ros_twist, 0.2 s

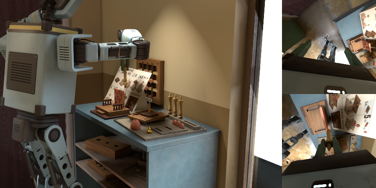R 468 -169 291, 0 -1 -100, 93 -35 0, 23. L 334 293 421, 0 0 -100, 46 -89 0, 110. Base. Camera -1262 -1600 610, 78 59 -21, 60 -80 0

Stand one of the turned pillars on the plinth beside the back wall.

right_twist: {linear: {x: 0.061, y: 0.227, z: 0.018}, angular: {x: 0.00, y: 0.00, z: 0.00}}
right_gripper: {position: 0.000}
left_twist: {linear: {x: 0.000, y: 0.000, z: 0.000}, angular: {x: 0.00, y: 0.00, z: 0.00}}
left_gripper: {position: 0.110}
cmd_vel: {linear: {x: 0.000, y: 0.000}, angular: {z: 0.00}}
